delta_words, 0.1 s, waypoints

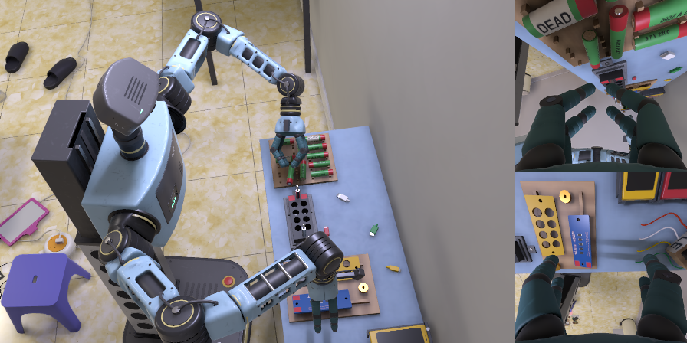R 35 1256 567, 0 100 0, 8 0 -100, 112, tips 19 -66 131, 19 66 131, -19 66 131, -19 -66 131. L -27 1321 1020, -7 65 -76, 97 -14 -21, 14, tips 19 14 130, 19 -15 130, -19 -15 130, -19 16 130. Base. Camera 1411, -7 80 60, 100 9 0

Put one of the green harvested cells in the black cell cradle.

R down 1 near 1 tipaway 0t500500500i500500500m500500500r500500500 L left 3 down 7 away 4 tipnear 1 ccw 2 tipleft 1 close 8t500502501i500499501m500499501r500501501 B500500500
